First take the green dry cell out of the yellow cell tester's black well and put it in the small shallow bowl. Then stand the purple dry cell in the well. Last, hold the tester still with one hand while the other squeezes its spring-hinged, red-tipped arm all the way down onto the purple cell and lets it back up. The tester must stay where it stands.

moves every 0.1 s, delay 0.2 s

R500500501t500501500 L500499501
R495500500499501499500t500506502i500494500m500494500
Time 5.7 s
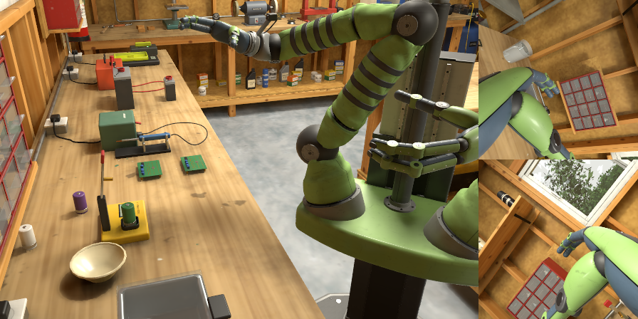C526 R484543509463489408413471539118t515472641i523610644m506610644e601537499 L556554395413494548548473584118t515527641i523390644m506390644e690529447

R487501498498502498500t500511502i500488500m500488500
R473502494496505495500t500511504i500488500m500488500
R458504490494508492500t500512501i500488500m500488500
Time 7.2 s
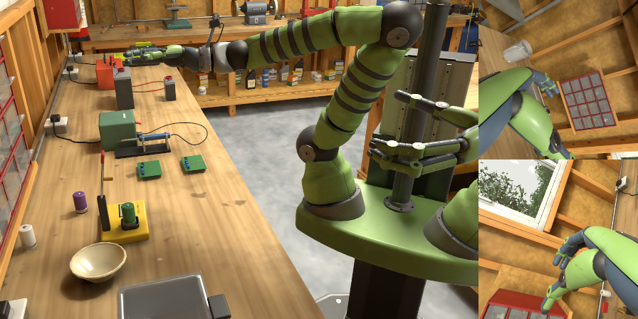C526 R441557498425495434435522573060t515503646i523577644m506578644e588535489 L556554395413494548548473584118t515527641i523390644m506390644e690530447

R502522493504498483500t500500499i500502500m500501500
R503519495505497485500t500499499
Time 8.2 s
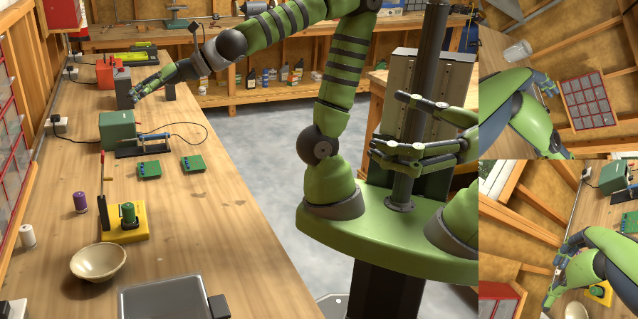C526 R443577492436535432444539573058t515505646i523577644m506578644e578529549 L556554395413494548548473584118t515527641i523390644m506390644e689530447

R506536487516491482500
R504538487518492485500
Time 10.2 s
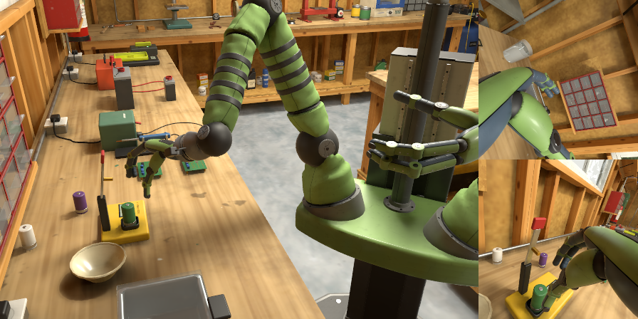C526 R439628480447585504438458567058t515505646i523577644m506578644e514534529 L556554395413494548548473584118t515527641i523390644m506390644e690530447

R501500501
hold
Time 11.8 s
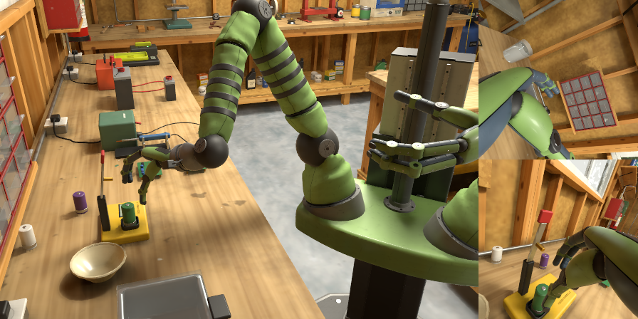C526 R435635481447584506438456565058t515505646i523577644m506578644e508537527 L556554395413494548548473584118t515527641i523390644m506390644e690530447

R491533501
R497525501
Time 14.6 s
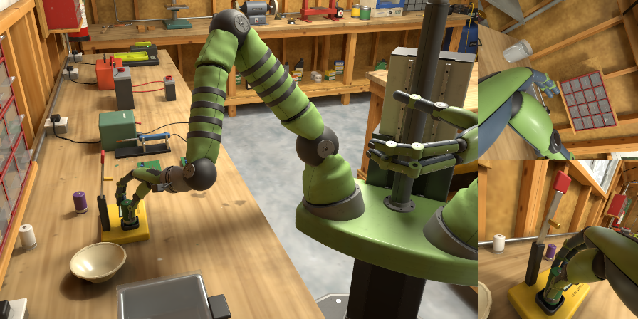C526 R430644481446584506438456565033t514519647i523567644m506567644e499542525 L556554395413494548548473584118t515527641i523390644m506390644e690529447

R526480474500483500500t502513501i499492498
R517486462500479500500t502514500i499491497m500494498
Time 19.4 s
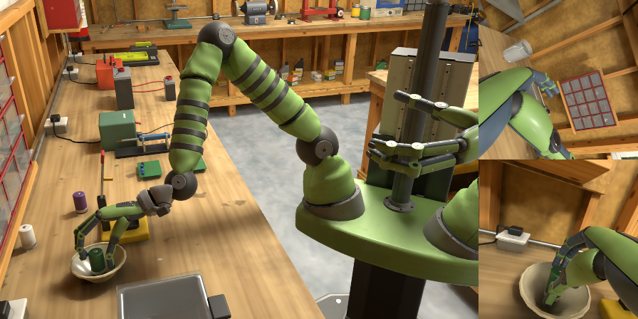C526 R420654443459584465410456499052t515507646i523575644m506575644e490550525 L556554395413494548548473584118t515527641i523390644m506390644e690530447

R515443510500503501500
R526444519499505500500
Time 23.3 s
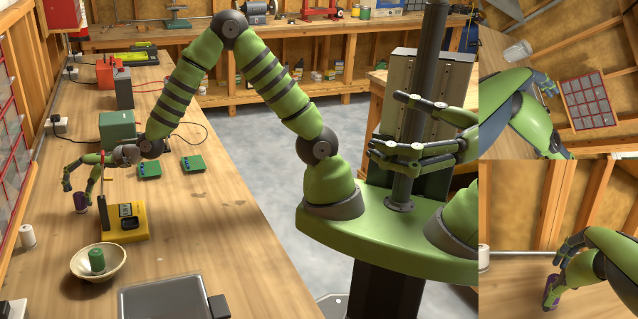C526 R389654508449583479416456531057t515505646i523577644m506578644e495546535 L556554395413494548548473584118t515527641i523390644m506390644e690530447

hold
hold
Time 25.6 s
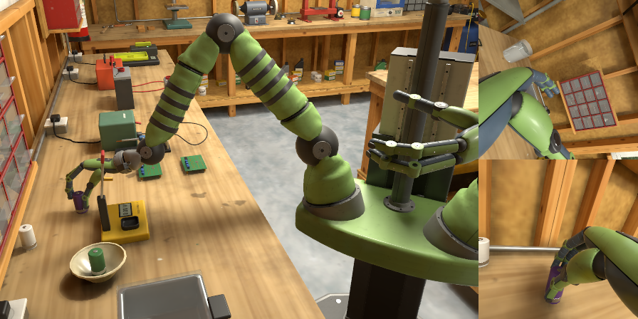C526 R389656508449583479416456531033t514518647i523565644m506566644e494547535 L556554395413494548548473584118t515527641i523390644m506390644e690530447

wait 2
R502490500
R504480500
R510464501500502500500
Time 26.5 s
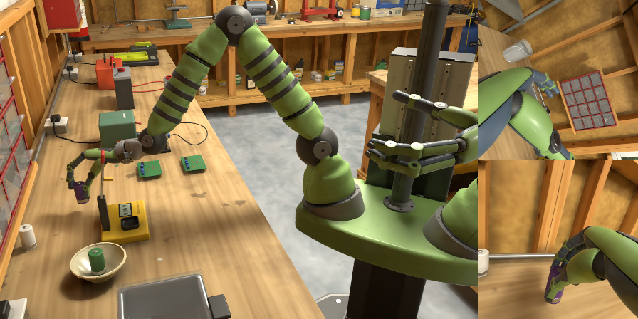C526 R393644508448583481417456534033t514518647i523565644m506566644e504540535 L555554395413494548548473584118t515527641i523390644m506390644e690529447

R550468470500512500500t501513500i499490497m500494498
R556485463500512499500
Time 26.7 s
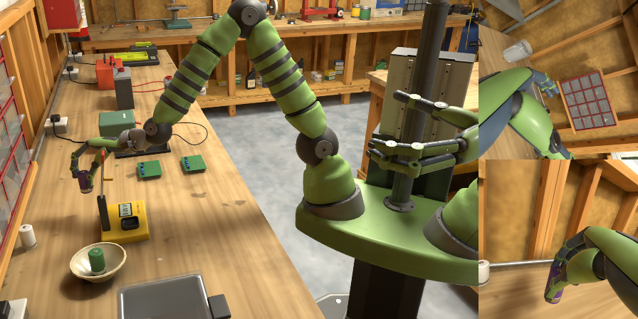C526 R398635506446583484420455539032t515518647i524565644m506566644e511536536 L556554395413494548548473584118t515527641i523390644m506390644e690529447

R560497461501512499500
R561505459501511499500
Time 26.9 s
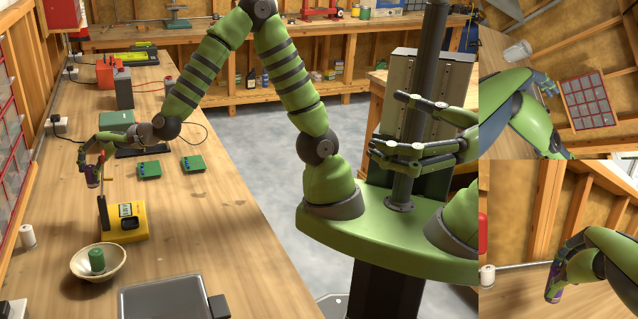C526 R406631501445583487422456544032t515518647i524565644m506566644e516533536 L556554395413494548548473584118t515527641i523390644m506390644e690530447

R559509459501511500500
R551514462
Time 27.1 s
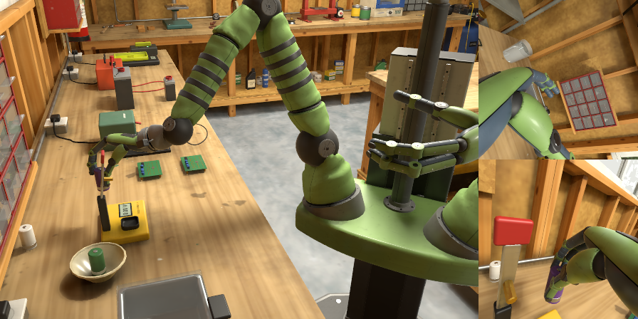C526 R415632494445583491425456549032t515519647i524565644m506566644e517533535 L556554395413494548548473584118t515527641i523390644m506390644e690530447

R540518467
R526522475
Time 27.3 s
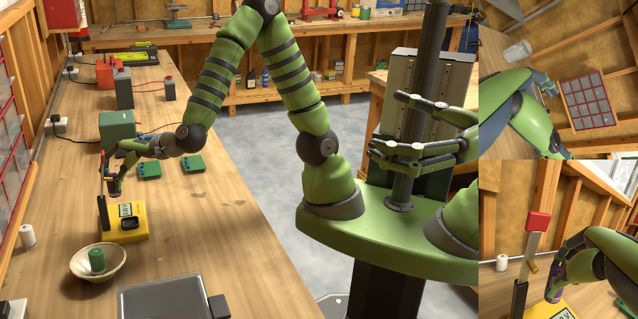C526 R424634488444583494428455553032t515518647i524565644m506566644e516533532 L556554395413494548548473584118t515527641i523390644m506390644e690530447

R514522483e477511486
R506516490
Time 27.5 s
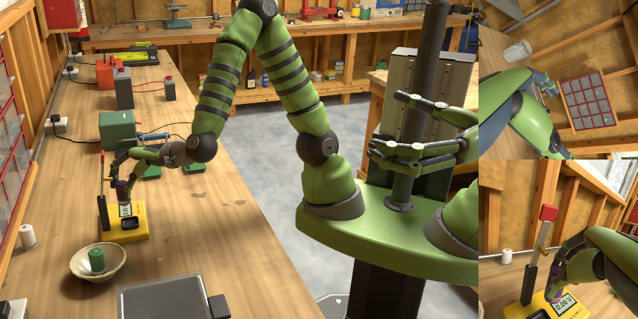C526 R429637483444583495429455554032t515518647i524565644m506566644e513534529 L556554395413494548548473584118t515527641i523390644m506390644e690530447

hold
hold
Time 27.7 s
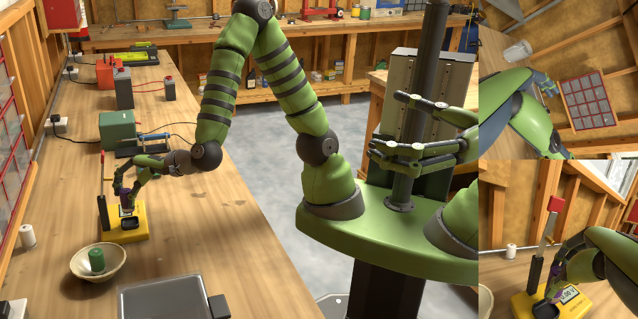C526 R430641481444583495429455554032t515518647i524565644m506566644e509536527 L556554395413494548548473584118t515527641i523390644m506390644e690529447

hold
hold
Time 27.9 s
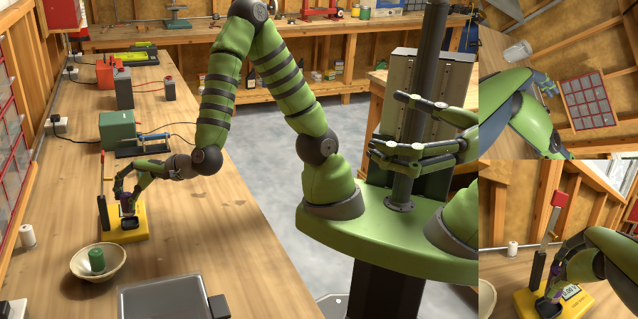C526 R430641481445583495428455554032t515518647i524565644m506566644e508536527 L556554395413494548548473584118t515527641i523390644m506390644e690529447

R501499501
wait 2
R501499501
hold
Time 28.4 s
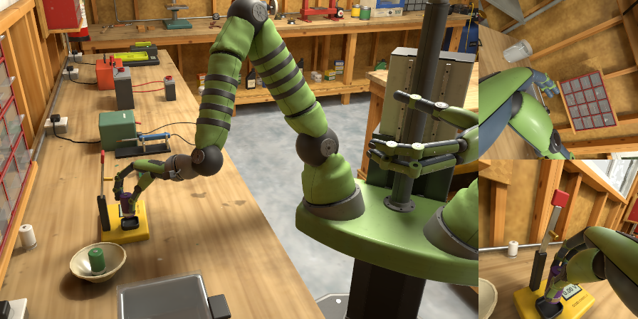C526 R430641481445583495428455554032t515519647i524565644m506566644e508536527 L556554395413494548548473584118t515527641i523390644m506390644e690529447

R501499501
hold
R501499501
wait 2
R500503501
R500508501
R500512501
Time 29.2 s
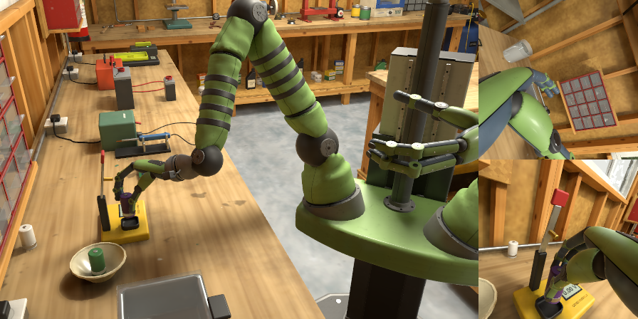C526 R430642481445583495428455554032t515519647i524565644m506566644e508537527 L556554395413494548548473584118t515527641i523390644m506390644e689529447

R500513501
R501512501
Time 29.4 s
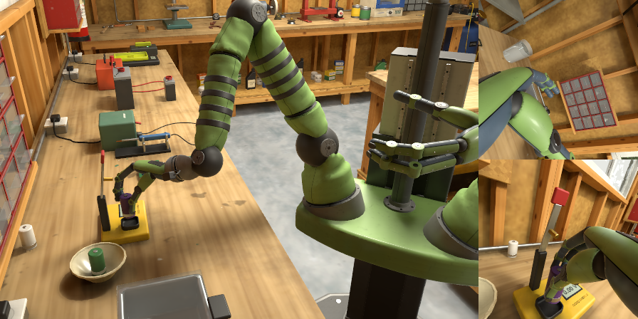C526 R430643481445583495428455554032t515519647i524565644m506566644e506537526 L556554395413494548548473584118t515527641i523390644m506390644e690529447

R501511501
R501510501
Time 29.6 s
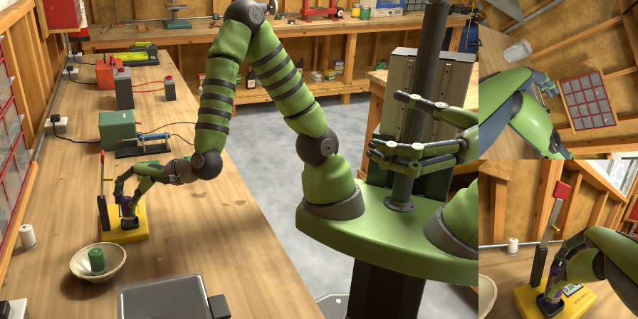C526 R430645481445583495428455554032t515519647i524565644m506566644e505538525 L556554395413494548548473584118t515527641i523390644m506390644e690529447

R501509500
hold
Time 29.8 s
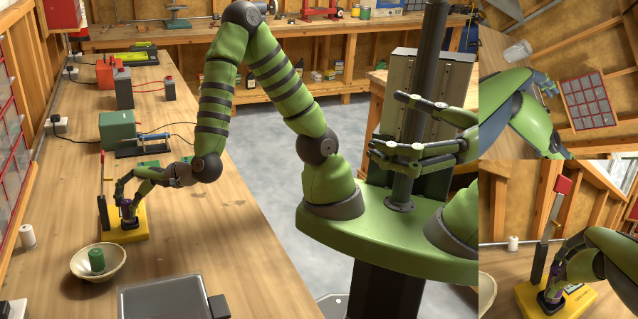C526 R430647481445583495428455554032t515519647i524565644m506566644e503539525 L556554395413494548548473584118t515527641i523390644m506390644e690529447

hold
hold
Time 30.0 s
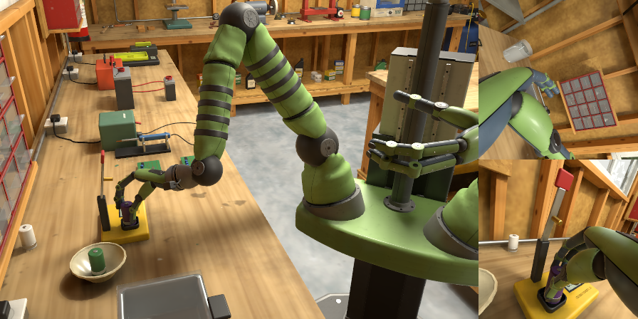C526 R430649481445583495428455554032t515519647i524565644m506566644e502540524 L556554395413494548548473584118t515527641i523390644m506390644e690529447

hold
Rt500506500i499495499m500497499
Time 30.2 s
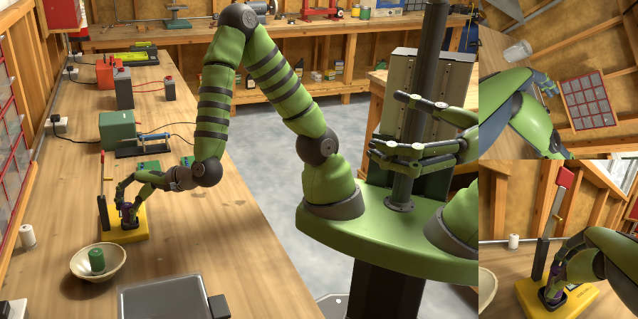C526 R430649481444583495429455554032t515519647i524565644m506566644e502540524 L556554395413494548548473584118t515527641i523390644m506390644e690529447

Rt500499500i499500500m500499500
Ri500501500m500501500
Rt500498500i500501500m500502500
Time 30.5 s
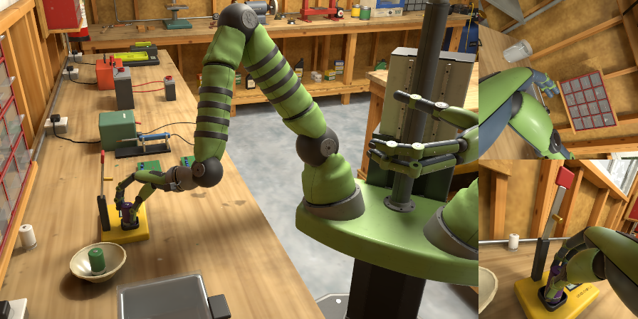C526 R430649481444583495429455554033t515518647i524566644m506567644e502540524 L556554395413494548548473584118t515527641i523390644m506390644e690529447

Rt500498500i500502500m500502500
Rt500497500i500503500m500503500
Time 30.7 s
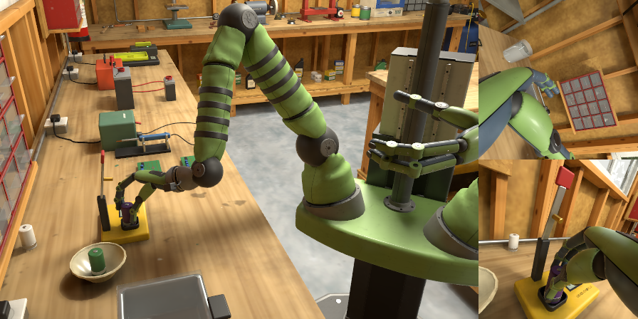C526 R430649481444583495428455554035t515517647i524567644m506568644e502540524 L556554395413494548548473584118t515527641i523390644m506390644e690529447

Rt500493500i500506500m500505500
Rt500493499i500504499m500503499
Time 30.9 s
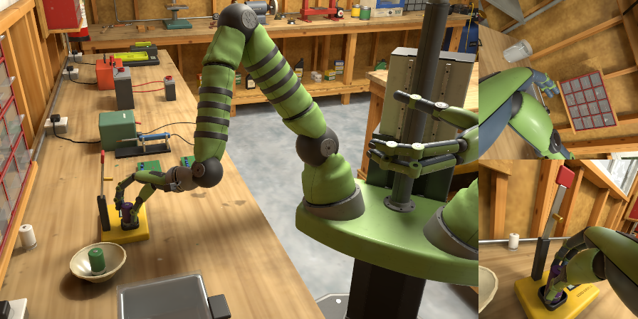C526 R430649481445583495428455554039t515515647i524569644m506569644e502540524 L556554395413494548548473584118t515527641i523390644m506390644e690529447

Rt500496499
Ri499500500
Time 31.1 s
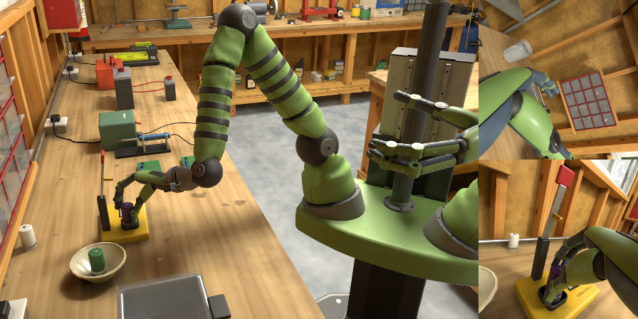C526 R430649481445583495428455554048t515510647i524573644m506573644e502540524 L556554395413494548548473584118t515527641i523390644m506390644e690529447

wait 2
R501496501 L496500504498501500500t500495502i500505500m500506500
R501492501 L489502507495503499500t500490502i500511500m500511500
R501485501 L479505513491506498500t500489501i500512500m500512500
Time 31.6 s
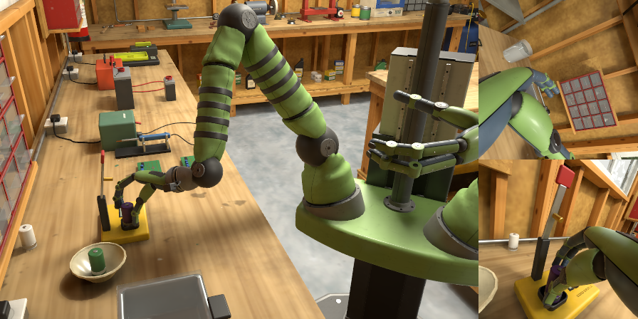C526 R430649481445583495428455554048t515509646i523573644m506572643e502540524 L556554395413494548548473584118t515527641i523390644m506390644e689529447

R501480501 L470507517487509497500t500492503i500512500m500512500
R501475504499499500500 L462509522484511496500t500489500i500512500m500512500
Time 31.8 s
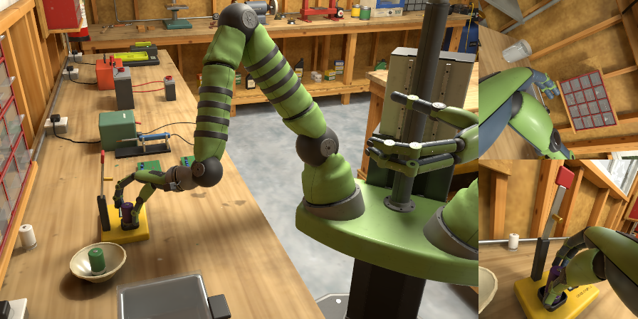C526 R430648481445583495428455554048t515509646i523573644m506572643e503539525 L554554396413496550549475583106t515520643i523398644m506398644e688529445

R501475507499497499500 L457510525482512495500t500486501i500512500m500512500
R500477512497493497500 L454511527482512494500i500512500m500512500
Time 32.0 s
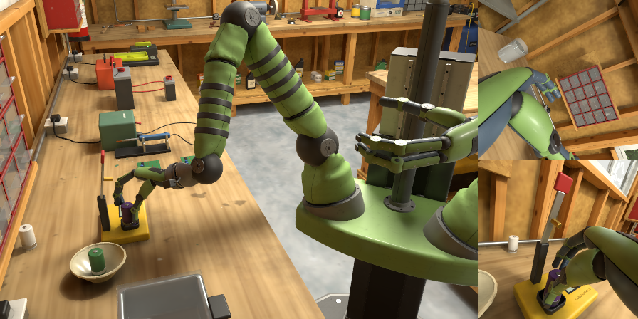C526 R430644481445583495428455554048t515509646i523573644m506572643e506538526 L548556400417503555554482582090t515513645i523408644m506408644e684529442

R499482515497490496500 L453511528481512494500t500496500i500512500m500512500
R498487517496488495500 L452511529481512494500i500511500m500512500
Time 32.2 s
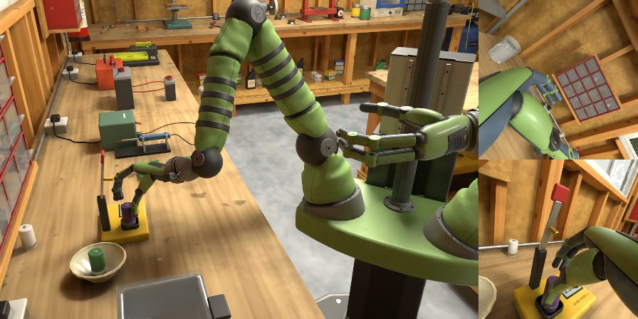C526 R430641482446584493427457552048t515509646i523573644m506572643e511535529 L541559404421511560559488580075t515506647i523416644m506416644e679528439

R497490518496487495500 L451511529480512494500t500496498i500505500m500505500
R496493518496487495500 L450511530480511494500t500495500i500504500m500503500
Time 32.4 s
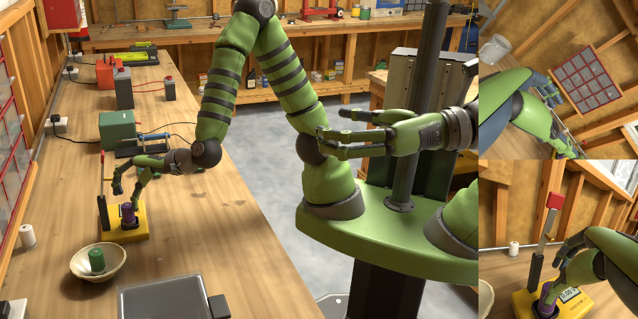C526 R430639484448584489423459549048t515509646i523573644m506572643e516533533 L535561408424517563563493577068t515505645i523422644m506422644e673528436

R495496519496487495500 L450511531480510494500t500490501
R493498519496487495500 L449512532480510494500t500498501m500502500
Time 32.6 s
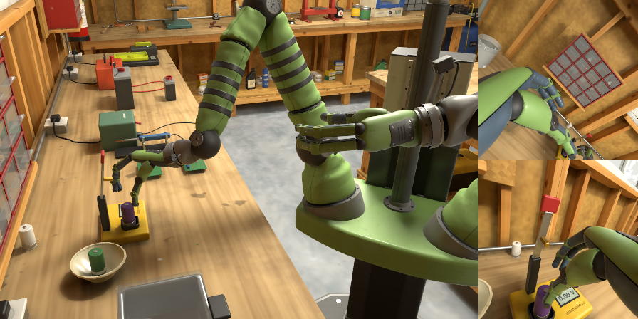C526 R429637487452586482418463543048t515509646i523573644m506572643e521531536 L526564413431529566569500573060t515501645i523426644m506426644e667529433

R492500519496487495500 L448512532480509494500t500491502i499507499m500504499
R491501518496487495500 L447513533479509494500t500496500i500500499m500501500
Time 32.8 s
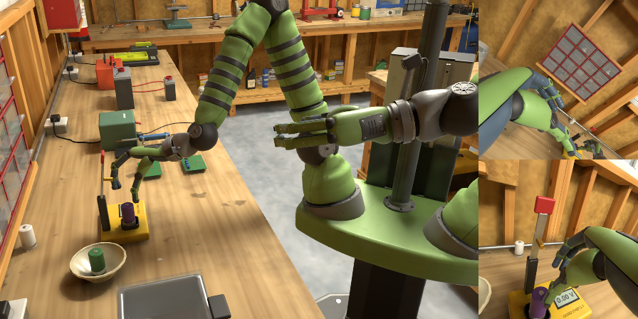C526 R428637488455586479415465540048t515509646i523573644m506572643e524530538 L520565417434536566572504569054t515496645i523427644m506427644e660529431

R491502517496487495500 L446513535479508494500i500498500m500499500
R490502517496487495500 L446514536478507495500t500499500i500499500m500499500
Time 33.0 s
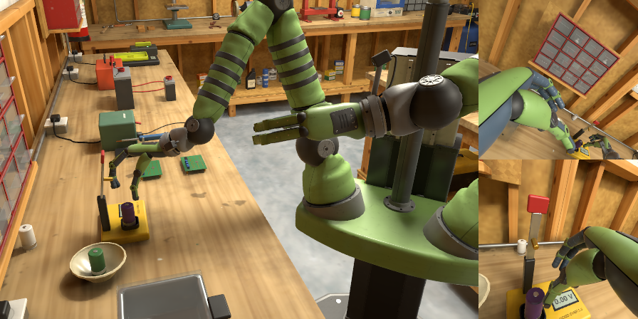C526 R427638491460587472411469533048t515509646i523573644m506572643e526530539 L510569423440548564577510563047t515492646i523431643m506429643e653529430

R490503517496487495500 L446514537478506495500i500499501m500499500
R491504517496488495500 L448514536479505497500
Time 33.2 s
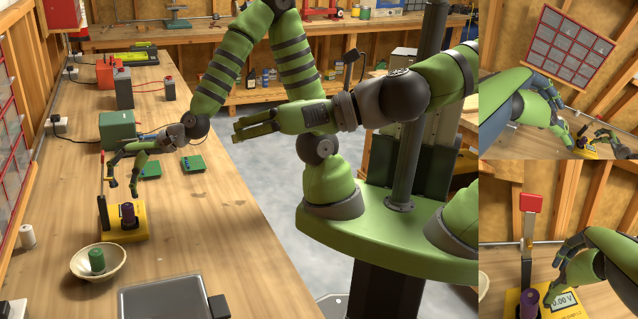C526 R426638493463587469408471528048t515509646i523573644m506572643e527530540 L504571427444555562579514560048t515491646i523428643m506428643e644530431

R491504515496488495500 L451513535480505497500
R492505513497489496500 L454512532481504498500
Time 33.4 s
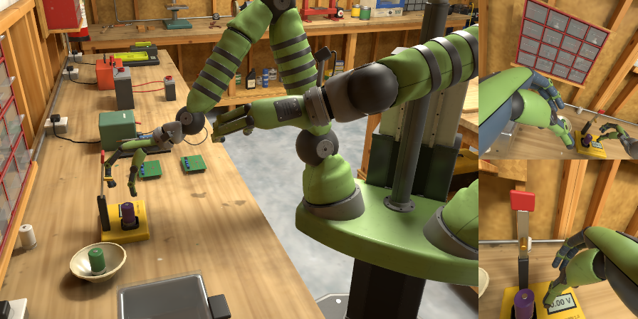C526 R424639495468588464406474522048t515509646i523573644m506572643e527530541 L495574433448563557582518555048t515491646i523428644m506428643e636531435

R493505512497490496500 L457512530482503499500
R494506511497490496500 L460511529483503500500
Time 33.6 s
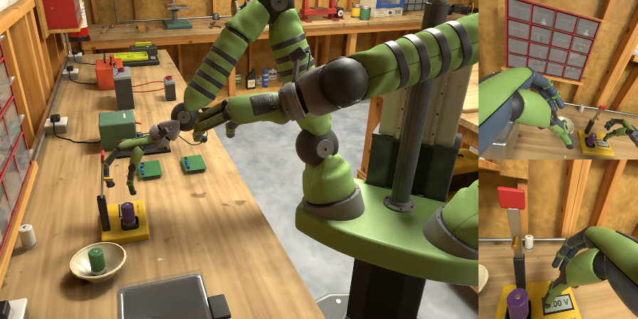C526 R423639497472588460404477517048t515509646i523573644m506572643e525530541 L487577438450570551583523550048t515491646i523428644m506428643e628532439

R494506511497490496500 L459512530484503501500
R494508510497490496500 L458512530484503502500
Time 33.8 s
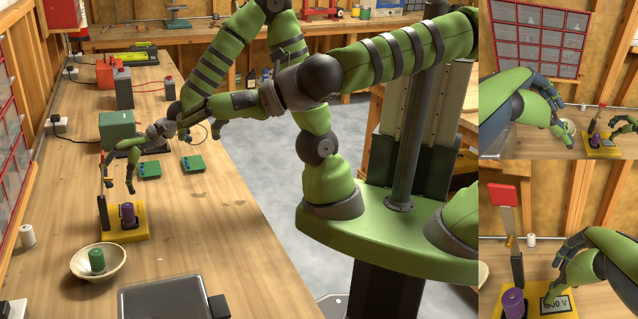C526 R421641500477587457403480511048t515509646i523573644m506572643e524531541 L479580443452576544585528545048t515491646i523428644m506427643e621533443

R494510509497489496500 L454514532483503503500
R495512508496488495500 L452516535482503503500
